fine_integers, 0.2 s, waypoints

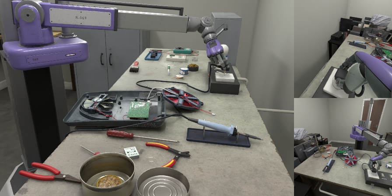R 514 732 125, 34 34 -87, 70 -71 0, 29, tips 15 25 122, 22 70 123, 7 70 123, -8 29 65, -17 31 57. Camera 1274 -240 455, -76 52 -39, 56 83 0
51441,73168,12491,-26508,-10883,-6853,2948,1504,2540,12168,2236,6999,12326,662,6978,12266,-766,2878,6474,-1707,3107,5690

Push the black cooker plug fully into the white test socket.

51462,73177,12488,-26491,-10886,-6887,1487,1904,6640,10168,2035,4463,11599,538,4754,11340,-866,2878,6274,-1665,3114,5742
